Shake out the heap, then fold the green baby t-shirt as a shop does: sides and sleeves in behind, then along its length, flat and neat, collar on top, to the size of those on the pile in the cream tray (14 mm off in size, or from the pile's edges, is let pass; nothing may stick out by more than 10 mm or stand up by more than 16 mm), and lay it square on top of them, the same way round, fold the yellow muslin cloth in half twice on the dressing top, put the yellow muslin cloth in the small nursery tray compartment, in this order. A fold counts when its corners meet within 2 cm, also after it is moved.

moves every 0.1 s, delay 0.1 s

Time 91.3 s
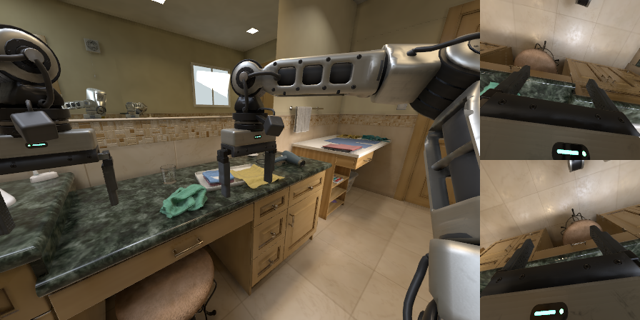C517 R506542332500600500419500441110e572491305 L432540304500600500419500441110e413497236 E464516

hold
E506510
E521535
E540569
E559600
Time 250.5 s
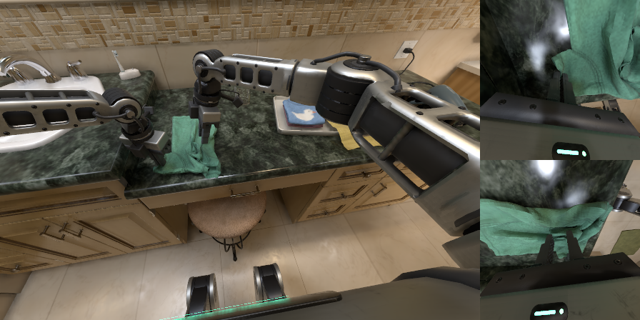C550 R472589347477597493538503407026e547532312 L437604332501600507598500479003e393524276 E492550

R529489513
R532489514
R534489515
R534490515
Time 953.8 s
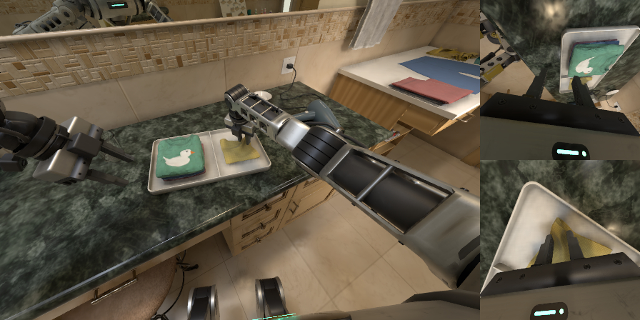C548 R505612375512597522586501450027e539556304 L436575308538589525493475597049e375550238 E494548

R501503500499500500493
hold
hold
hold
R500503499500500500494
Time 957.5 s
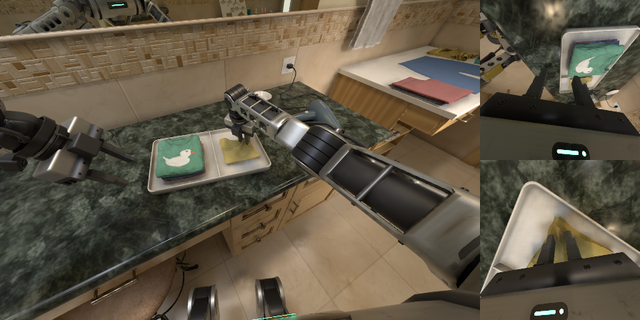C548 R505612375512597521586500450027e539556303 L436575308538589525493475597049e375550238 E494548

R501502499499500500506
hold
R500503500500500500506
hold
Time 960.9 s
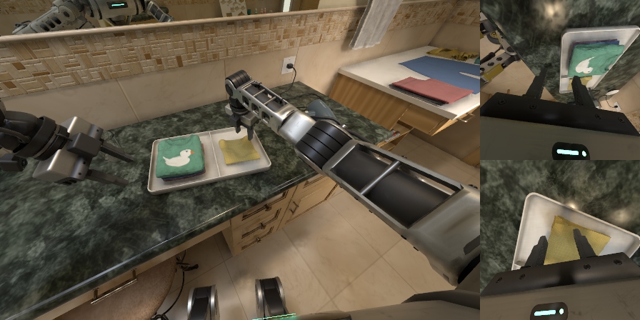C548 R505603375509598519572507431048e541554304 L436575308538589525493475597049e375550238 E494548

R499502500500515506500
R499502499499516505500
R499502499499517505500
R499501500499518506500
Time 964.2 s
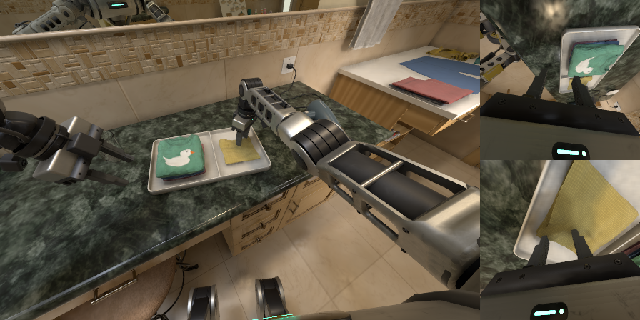C548 R502611374488599507450500413045e537553304 L436575308538589525493475597049e375550238 E494548

R500503500
R499502500500500500497
R500502500500500500496
R500502500
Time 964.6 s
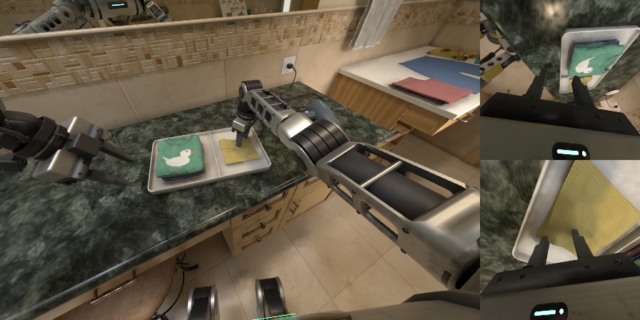C548 R502612374488599507450500413041e537553304 L436575308538589525493475597049e375550238 E494548

R500502500500501500503
hold
hold
hold
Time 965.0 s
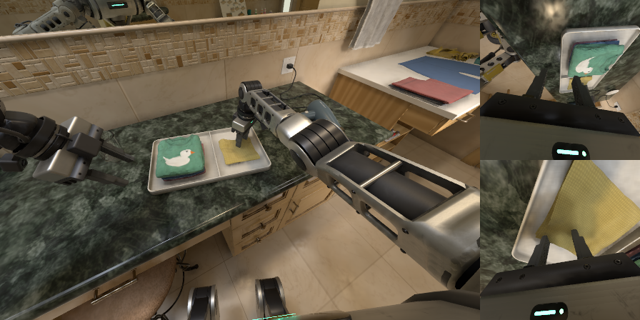C548 R502612374488599507449500414044e537553304 L436575308538589525493475597049e375550238 E494548

hold
R500502500500500500496
R500502499
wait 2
R500502499499500500496
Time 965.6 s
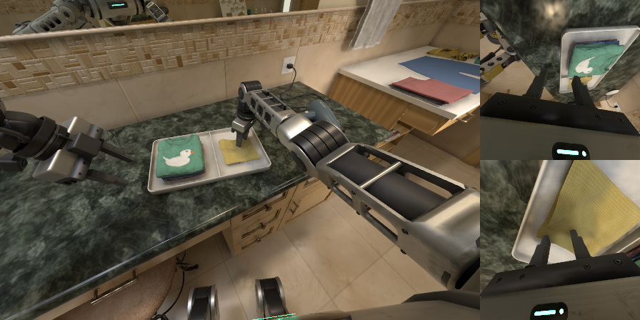C548 R502612374488599508450501414040e537553304 L436575308538589525493475597049e375550238 E494548

hold
R499502498499500500494
R499502497
R499502497500500500495
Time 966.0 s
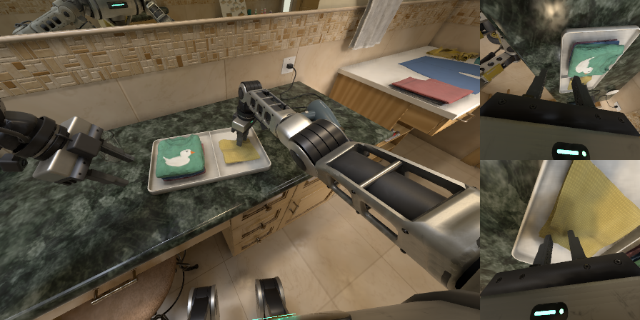C548 R502612374488599507450500414030e537553304 L436575308538589525493475597049e375550238 E494548

R499502497
R499502497499500500495
R499502498
R499502498500500501495
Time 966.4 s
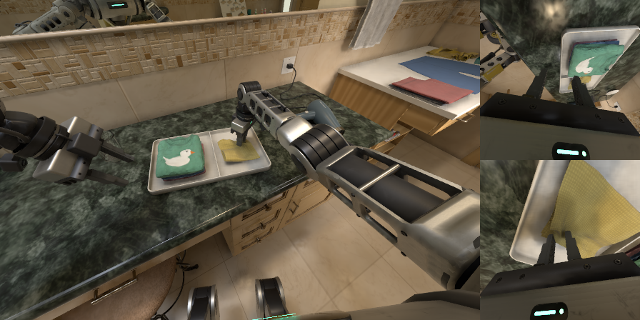C548 R502612373489599507450500414021e537555303 L436575308538589525493475597049e375550238 E494548

R499502497500500501500
R499502497499500500494
R499502497
R499502497500500500497
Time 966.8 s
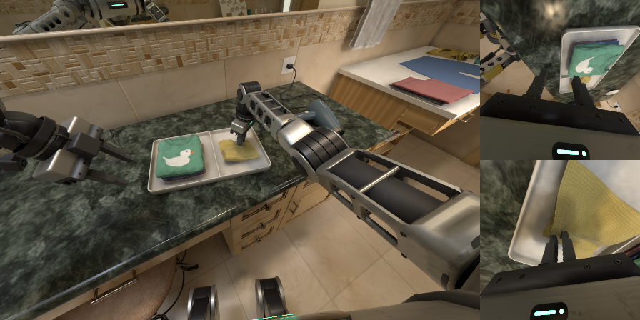C548 R501612372488599507450500414010e538556303 L436575308538589525493475597049e375550238 E494548

R499502497
R499502497499500500497
R499502497499500500500
R500502498500500500505
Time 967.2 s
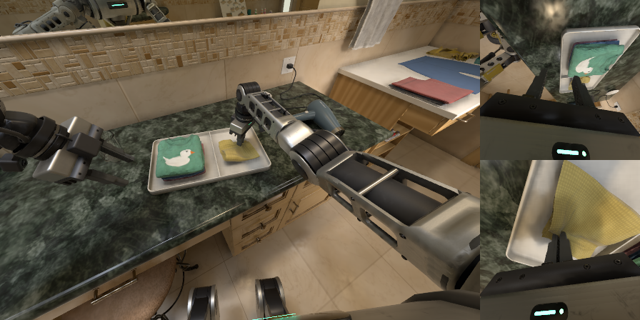C548 R500612371488599507450500413002e538558302 L436575308538589525493475597049e375550238 E494548

hold
R501502500499500500497
hold
R500502499500500500505
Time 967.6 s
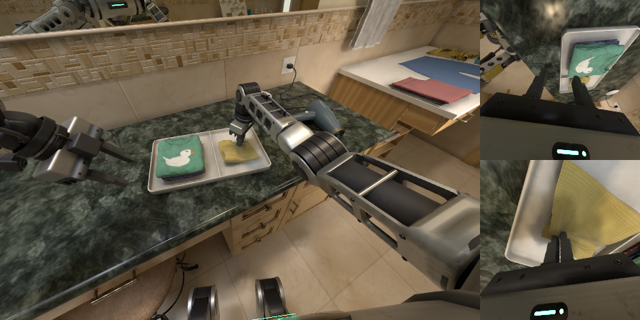C548 R500612371488599507450500413002e538558302 L436575308538589525493475597049e375550238 E494548

hold
R501502500500500500497
R501502500
R500500500500500500505
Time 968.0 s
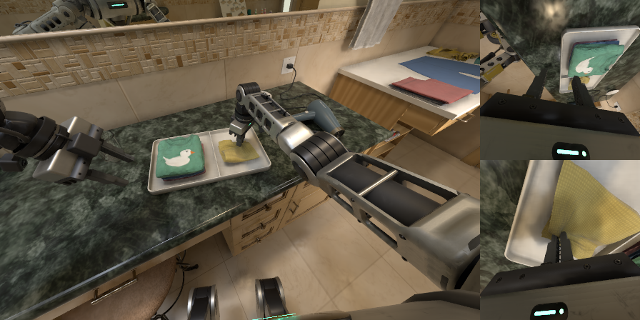C548 R500612371488599507450500413002e539558302 L436575308538589525493475597049e375550238 E494548

hold
R500501500500500500497
hold
R500501500500500500505
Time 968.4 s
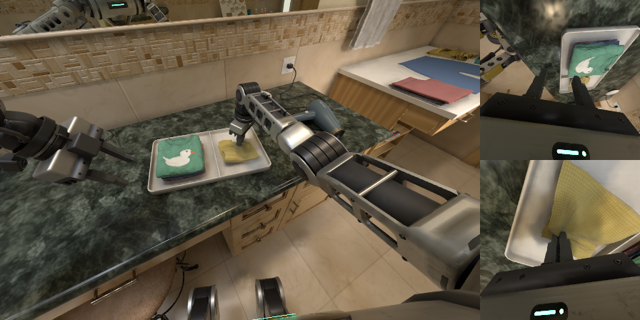C548 R500612371488599508450500413002e539559302 L436575308538589525493475597049e375550238 E494548

R500501500500500500506
hold
R501501501500500500504
hold
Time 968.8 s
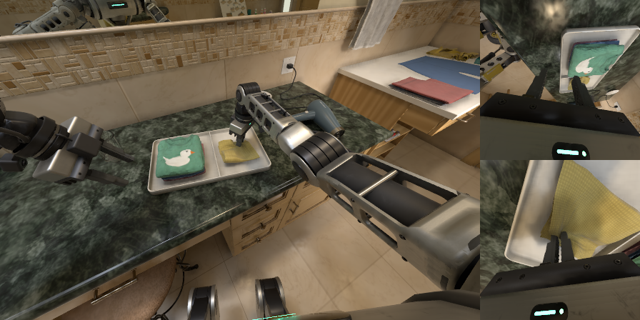C548 R500612371488599508450500413010e539558302 L436575308538589525493475597049e375550238 E494548

R501501502499500500505
R501501502
R501501502500500500505
R502501502
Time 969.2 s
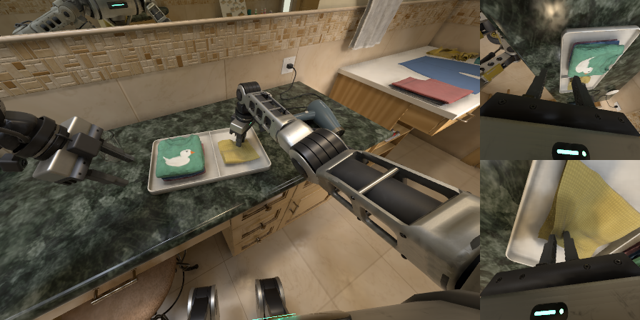C548 R501612372488599507450500413020e538557303 L436575308538589525493475597049e375550238 E494548

R502501502500500500505
R502501502
R501501502500500500507
R501501503
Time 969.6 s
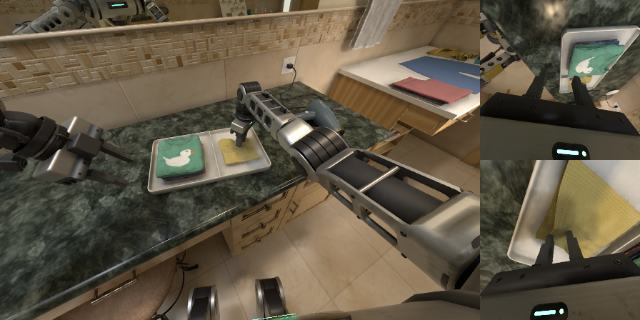C548 R501612373488599507450500413032e538556303 L436575308538589525493475597049e375550238 E494548

R501501503500500500506
R501501503
R501501502500500500506
R501501502
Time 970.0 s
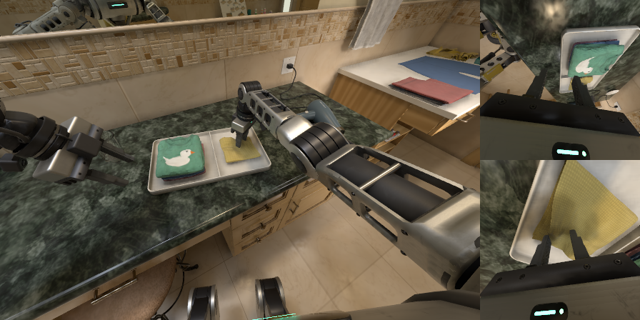C548 R502612374488599507450500413044e537554304 L436575308538589525493475597049e375550238 E494548

R501501502500500500503
R501501502
R501501502
hold
